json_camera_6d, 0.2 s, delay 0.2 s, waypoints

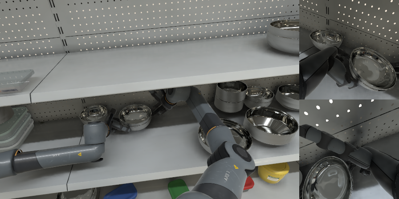R 2 68 887, -72 63 30, 34 -5 94, 43, tips 124 0 31, 25 65 126, 6 54 122, -13 34 64. L -124 123 833, 66 28 70, 65 27 -71, 46, tips 17 -4 123, 27 -89 125, 6 -44 71, -13 -40 63. Camera 571, -7 -84 -54
{"right": {"position": [0.002, 0.068, 0.887], "rotation": [-0.603, -0.778, 0.176, 0.344, -0.055, 0.937], "gripper": 0.043, "thumb": [0.124, 0.000, 0.031], "index": [0.025, 0.065, 0.126], "middle": [0.006, 0.054, 0.122], "ring": [-0.013, 0.034, 0.064]}, "left": {"position": [-0.124, 0.123, 0.833], "rotation": [0.389, -0.921, -0.001, 0.646, 0.274, -0.712], "gripper": 0.046, "thumb": [0.017, -0.004, 0.123], "index": [0.027, -0.089, 0.125], "middle": [0.006, -0.044, 0.071], "ring": [-0.013, -0.040, 0.063]}}

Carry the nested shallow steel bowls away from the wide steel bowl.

{"right": {"position": [0.014, 0.059, 0.890], "rotation": [-0.597, -0.784, 0.171, 0.338, -0.052, 0.940], "gripper": 0.041, "thumb": [0.124, 0.000, 0.031], "index": [0.025, 0.063, 0.126], "middle": [0.006, 0.055, 0.123], "ring": [-0.012, 0.034, 0.064]}, "left": {"position": [-0.135, 0.125, 0.822], "rotation": [0.394, -0.919, -0.003, 0.648, 0.280, -0.708], "gripper": 0.048, "thumb": [0.017, -0.003, 0.123], "index": [0.027, -0.090, 0.125], "middle": [0.006, -0.044, 0.071], "ring": [-0.013, -0.040, 0.064]}}
